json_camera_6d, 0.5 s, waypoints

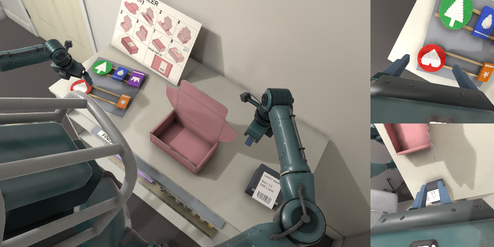R 217 49 854, -10 53 84, 61 -64 47, 28. L -460 -187 1116, -2 33 94, 96 26 -7, 108. Base. Camera 968, 9 -52 -85
{"right": {"position": [0.217, 0.049, 0.854], "rotation": [-0.783, -0.565, 0.261, 0.614, -0.635, 0.469], "gripper": 0.028}, "left": {"position": [-0.460, -0.187, 1.116], "rotation": [0.271, -0.907, 0.322, 0.962, 0.263, -0.069], "gripper": 0.108}, "base": [0.000, 0.000, 0.000]}

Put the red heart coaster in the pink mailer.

{"right": {"position": [0.217, 0.049, 0.855], "rotation": [-0.784, -0.563, 0.261, 0.613, -0.636, 0.469], "gripper": 0.028}, "left": {"position": [-0.463, -0.162, 1.160], "rotation": [0.272, -0.907, 0.322, 0.962, 0.264, -0.070], "gripper": 0.108}, "base": [0.000, 0.000, 0.000]}
